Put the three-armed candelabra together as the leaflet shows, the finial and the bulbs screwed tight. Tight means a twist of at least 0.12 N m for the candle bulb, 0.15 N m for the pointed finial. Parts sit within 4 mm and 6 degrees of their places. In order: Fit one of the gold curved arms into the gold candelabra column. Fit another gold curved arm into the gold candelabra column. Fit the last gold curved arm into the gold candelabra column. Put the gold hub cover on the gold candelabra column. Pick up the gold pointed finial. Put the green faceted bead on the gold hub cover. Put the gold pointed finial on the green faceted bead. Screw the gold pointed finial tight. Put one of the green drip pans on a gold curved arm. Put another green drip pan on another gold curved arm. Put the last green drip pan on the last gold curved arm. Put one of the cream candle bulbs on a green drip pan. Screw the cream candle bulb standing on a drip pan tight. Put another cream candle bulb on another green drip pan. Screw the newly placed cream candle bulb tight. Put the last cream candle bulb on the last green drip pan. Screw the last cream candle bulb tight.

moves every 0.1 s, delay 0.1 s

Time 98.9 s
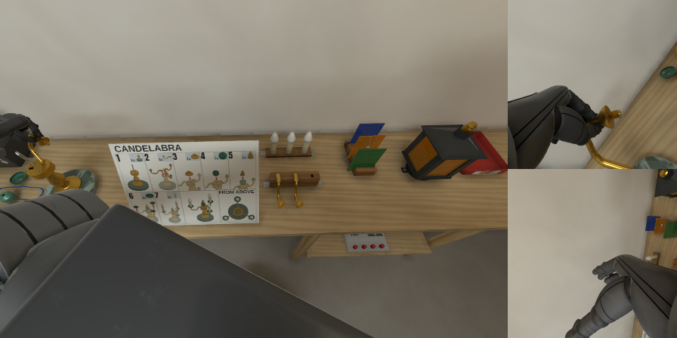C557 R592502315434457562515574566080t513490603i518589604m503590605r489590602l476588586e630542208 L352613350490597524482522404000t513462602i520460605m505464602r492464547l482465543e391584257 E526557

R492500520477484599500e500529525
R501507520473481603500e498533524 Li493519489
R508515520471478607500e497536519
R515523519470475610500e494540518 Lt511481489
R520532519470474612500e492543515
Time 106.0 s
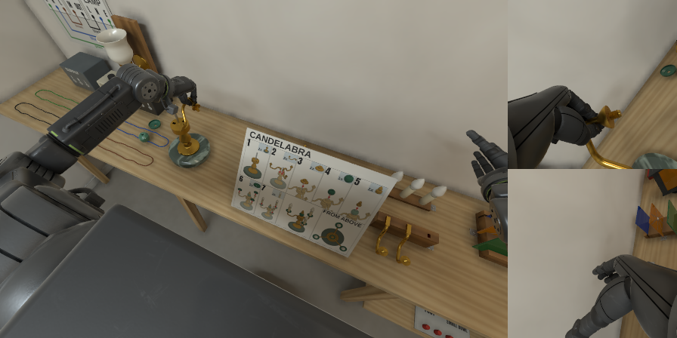C557 R619584324490504599586551507080t513490603i518589604m503590605r490590602l476588586e607601211 L455613388501597525441521422000t514462602i521461605m505464602r492464547l482465543e400582296 E526557

L537498501500505499500 B498508515
L534498500 B498507514
L531498500501504500500 B498506513
L527498500501503500500 B498506512
L525498499500503500500 B499505511
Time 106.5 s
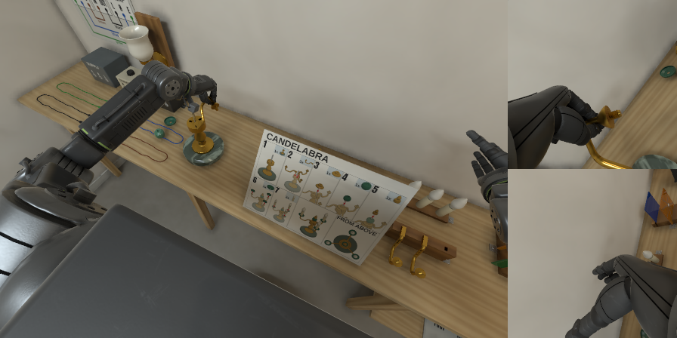C557 R619584324490504599586551507080t513490603i518589604m503590605r490590602l476588586e607601211 L468613389503597525437521425000t514462602i521461605m505464602r492464547l482465543e408587302 E526557

L520499499500503500500 B499504509
L517499499 B499504507
L514498499 B499503505
L510498498500501500500 B500502504
hold
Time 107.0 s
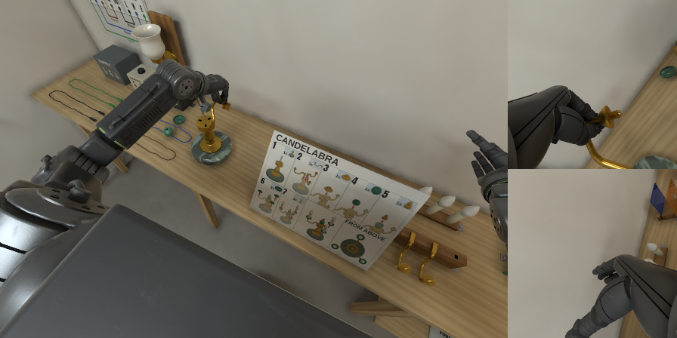C557 R619584324490504599586551507080t513490603i518589604m503590605r490590602l476588586e607601210 L477613389504597525434521428000t514462602i521461605m505464602r492464547l482465543e413589305 E526557

L503499498
L501499497 B500500501
L503499497 B500501503
L506498497500501500500 B501502505
L510499497500502500500 B501503506
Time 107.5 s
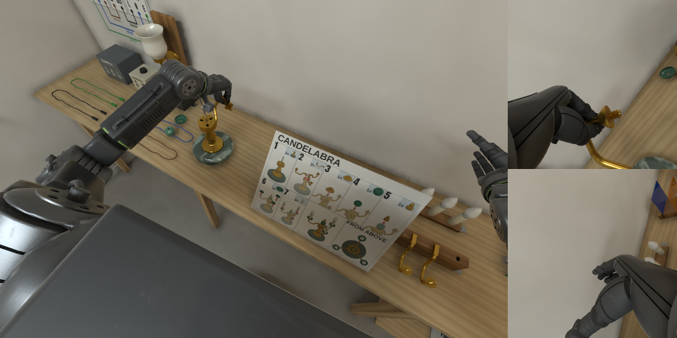C557 R619584324489504599586551507080t513490603i518589604m503590605r490590602l476588586e606601211 L479613389504597525434521428000t514462602i521461605m505464602r492464547l482465543e414590306 E526557

L513499497 B501504507
L517499496500502500500 B501505509
L520498495500503500500 B502505511
L522499494500503500500 B502506512
L526499493500504500500 B502507513
